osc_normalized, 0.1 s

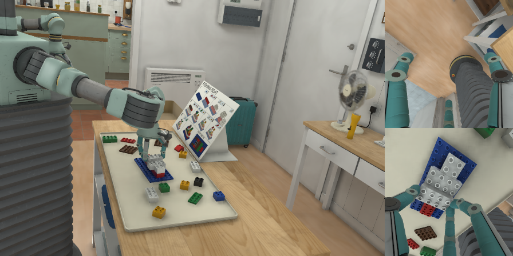R 352 -387 63, -2 1 -100, -93 37 2, 40, tips 0 -67 146, 6 6 146, -5 6 146. L 417 407 230, 0 0 -100, 70 -71 0, 142, tips 0 82 147, 71 -41 147, -71 -41 147. Base. Camera -472 -1247 648, 73 58 -35, 65 -75 12

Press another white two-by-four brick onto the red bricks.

[0.000, -0.001, -0.011, 0.000, 0.000, 0.000, 0.47, 0.000, 0.000, 0.000, 0.000, 0.000, 0.000, 0.000, 0.000, 0.000, 0.000, 0.000, 0.000, 0.000, 0.000, 0.000, -1.00, 0.000, 0.000, 0.000, 0.000, 0.000, 0.000, 0.000, 0.000, 0.000, 0.000, 0.000, 0.000]
